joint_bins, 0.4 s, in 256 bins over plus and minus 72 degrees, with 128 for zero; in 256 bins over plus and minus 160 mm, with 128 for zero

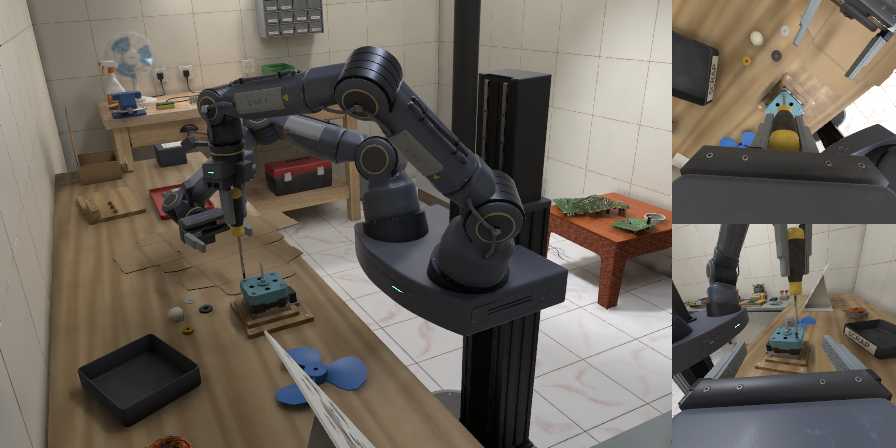R joints 46 62 33 73 22 93 55, 469 -207 131, -26 96 -7, 97 26 0, 110. L joints -27 49 23 69 -32 81 3, 468 -88 229, 0 -1 -100, -79 -61 0, 29. Torso joints 500. Base. Camera 727 977 640, -38 -84 -38, -90 43 -5

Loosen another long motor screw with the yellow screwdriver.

128 128 128 128 128 128 128 255 118 126 109 128 141 124 212 0 128 128 128 128
